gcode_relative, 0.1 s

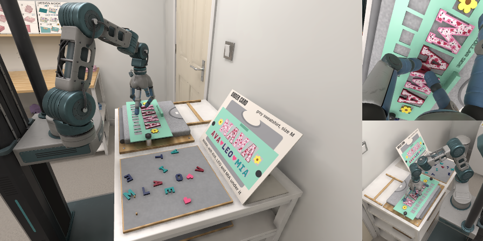R 379 125 105, 0 -1 -100, 93 -36 0, 14, tips 0 -15 158, 112 0 148, 0 17 157, -112 0 147. Base. Camera 307 -775 507, 26 83 -49, 96 -28 2

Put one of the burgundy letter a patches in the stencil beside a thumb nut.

G91 G1 X-10.0 Y26.0 Z-0.1 A-0.1 B0.1 C-0.6 S0.0
